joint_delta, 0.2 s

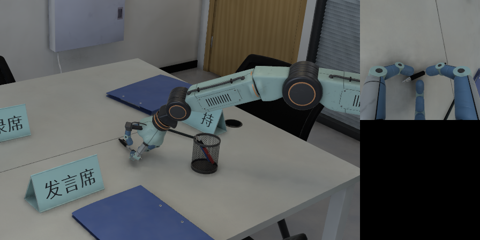R joints 55 76 35 -10 29 88, 410 -724 23, 18 -58 -79, -71 -63 30, 28, tips 0 -22 132, 19 11 133, -19 11 133. Torso joints 228. Camera 1399 562 888, -61 -67 -42, -76 65 8

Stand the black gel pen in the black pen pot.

R499506496498498502501t500500500i500500500m500500500
